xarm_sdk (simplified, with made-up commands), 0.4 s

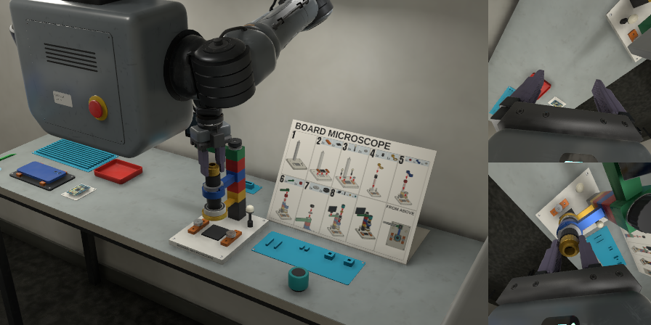R 323 6 213, 0 0 -100, 90 -43 0, 35. L 454 276 237, 0 0 -100, -83 -55 0, 94. Base. Camera -789 -844 914, 74 50 -44, 55 -83 -2
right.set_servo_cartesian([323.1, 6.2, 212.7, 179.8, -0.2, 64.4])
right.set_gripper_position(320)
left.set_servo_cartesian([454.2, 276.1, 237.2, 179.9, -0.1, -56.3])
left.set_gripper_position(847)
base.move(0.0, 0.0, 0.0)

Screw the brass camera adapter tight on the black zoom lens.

right.set_servo_cartesian([323.5, 5.3, 212.7, 179.8, -0.2, 12.2])
right.set_gripper_position(209)
left.set_servo_cartesian([454.2, 276.0, 237.1, 179.9, -0.1, -56.3])
base.move(0.1, 0.0, 0.0)
